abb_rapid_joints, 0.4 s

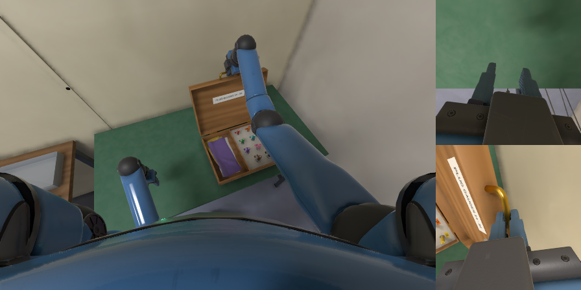R joints -10 58 52 6 -78 -100, 823 -57 387, 51 20 -84, 78 30 55, 10. L joints 24 -15 124 0 -109 -14, 314 320 142, 0 0 -100, 18 -98 0, 40. Torso joints 844. Base. Head 0 60. Camera 98 0 903, 50 0 -87, 0 -100 0
T_ROB_R: MoveAbsJ [-10.3,58.0,52.4,6.4,-77.6,-100.1], vmax, fine, tool0;
T_ROB_R: g_MoveTo 9.8;
T_ROB_L: MoveAbsJ [24.2,-14.9,123.7,0.2,-108.6,-14.0], vmax, fine, tool0;
T_ROB_L: g_MoveTo 39.8;
Set_torso [844.2];
Set_base [0.0,0.0,0.0];
Set_head [0.0,60.2];

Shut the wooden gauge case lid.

T_ROB_R: MoveAbsJ [-9.6,51.1,68.6,6.0,-87.2,-100.5], vmax, fine, tool0;
T_ROB_R: g_MoveTo 7.2;
T_ROB_L: MoveAbsJ [24.2,-15.0,123.8,0.2,-108.6,-14.0], vmax, fine, tool0;
Set_base [-0.1,-0.1,0.0];
